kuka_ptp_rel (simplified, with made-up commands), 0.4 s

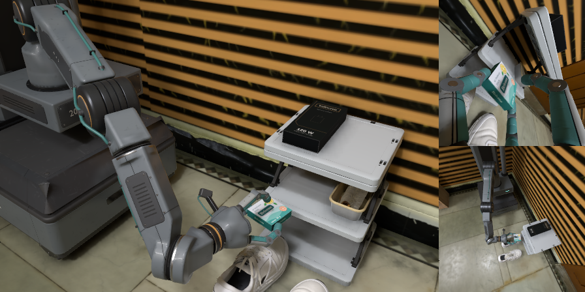R joints 20 100 40 45 107 -114, 687 35 226, 21 97 -14, 86 -11 49, 66, tips 0 -49 147, 23 13 144, -41 23 147. Torso joints 16. Camera 967 -556 794, -48 70 -53, 83 56 0

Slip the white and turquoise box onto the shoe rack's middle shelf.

PTP_REL {A1 -4.45, A2 0.27, A3 0.37, A4 5.33, A5 -4.04, A6 1.74}
GRIP(50.6)
